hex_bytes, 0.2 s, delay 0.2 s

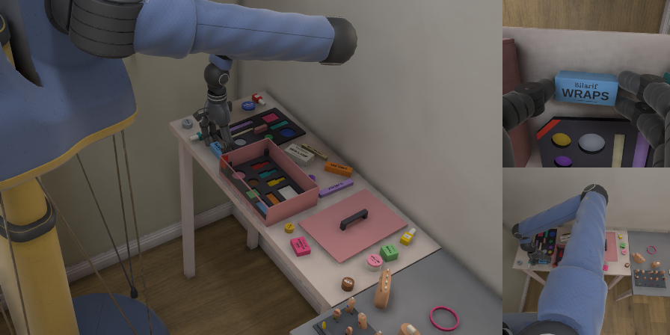R -51 1290 1592, 3 100 -5, -53 6 85, 64, tips 0 -44 177, 15 42 178, -15 42 178. Camera 1325, 3 65 76, 100 -4 0

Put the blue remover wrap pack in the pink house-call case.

8047AB6688287FC7E3AF18008107FD8007F47F98007EE7FD
